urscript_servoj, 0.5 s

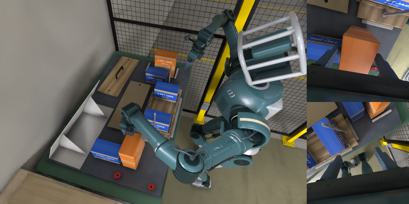R joints 131 59 -101 133 -72 93 -92, 336 -217 284, 22 -6 -97, -28 -96 0, 82. L joints 112 48 -113 87 -75 85 -55, 513 287 192, 0 0 -100, -100 1 0, 90. Torso joints 368. Base. Camera 323 648 985, 16 -59 -79, -96 -28 1
servoj([2.2903, 1.0291, -1.7701, 2.3217, -1.2530, 1.6268, -1.5992]) # right
rq_move(65) # right
servoj([1.9610, 0.8315, -1.9698, 1.5149, -1.3020, 1.4841, -0.9623]) # left
rq_move(47) # left
set_torso([0.368])
set_base([0.000, 0.000, 0.0000])

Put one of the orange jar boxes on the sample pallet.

servoj([1.9563, 0.8325, -1.9706, 1.5169, -1.3058, 1.4779, -0.9613]) # left
rq_move(84) # left
set_base([0.000, 0.000, -0.0002])
